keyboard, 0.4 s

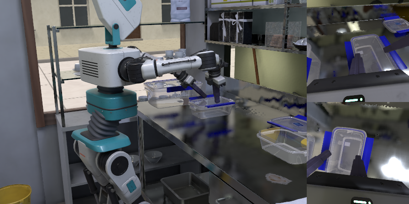R 350 491 1890, 15 94 30, 43 20 -88, 0. L 293 490 2011, 72 69 8, 25 -14 -96, 0. Camera 592, -1 25 97, 100 3 0

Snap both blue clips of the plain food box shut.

R> d14 r10 s32 k1 l1 L> a14 r10 w33 i1 q1
